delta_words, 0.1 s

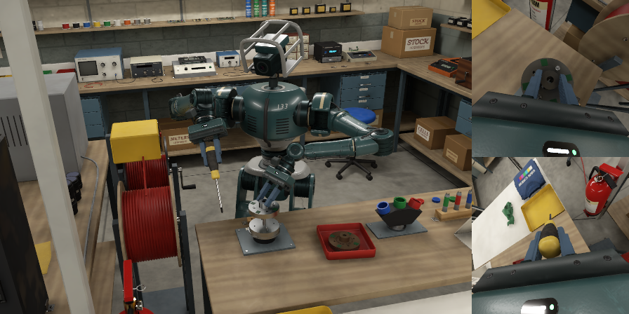R -88 561 1206, 16 74 -66, -96 27 7, 29. L 73 793 1357, -57 70 -43, -59 1 80, 33. Base. Camera 962, -1 42 91, 100 3 0

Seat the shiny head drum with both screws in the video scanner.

R left 1 tipaway 0 close 29 L right 1 down 7 away 7 cw 3 close 33 B500500500
